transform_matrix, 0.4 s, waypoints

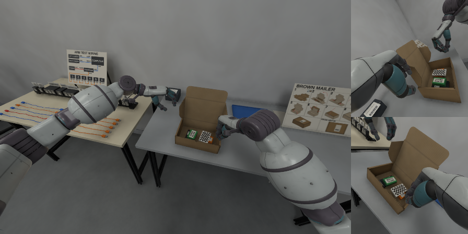R 670 -100 152, 7 9 -99, 94 33 9, 0, tips 20 48 154, 30 61 154, 6 62 154. L 781 200 209, 18 -44 -88, -44 77 -47, 40, tips 21 -28 153, 30 -88 154, 6 -88 154. Base. Camera 205 20 655, 73 18 -66, 24 -97 0
right matrix: -0.335 0.940 0.066 0.670 0.940 0.329 0.088 -0.100 0.061 0.091 -0.994 0.152; gripper: 0.000; thumb: 0.020 0.048 0.154; index: 0.030 0.061 0.154; middle: 0.006 0.062 0.154
left matrix: -0.880 -0.439 0.178 0.781 -0.471 0.767 -0.435 0.200 0.055 -0.467 -0.882 0.209; gripper: 0.040; thumb: 0.021 -0.028 0.153; index: 0.030 -0.088 0.154; middle: 0.006 -0.088 0.154
base: 0.000 0.000 0.000

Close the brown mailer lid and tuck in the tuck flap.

right matrix: -0.593 0.799 0.095 0.674 0.798 0.570 0.195 -0.139 0.102 0.192 -0.976 0.163; thumb: 0.021 0.049 0.153; index: 0.031 0.064 0.154; middle: 0.006 0.064 0.154
left matrix: -0.768 -0.622 0.150 0.781 -0.640 0.737 -0.217 0.192 0.024 -0.263 -0.965 0.251; thumb: 0.022 -0.028 0.154; index: 0.030 -0.089 0.154; middle: 0.006 -0.089 0.154
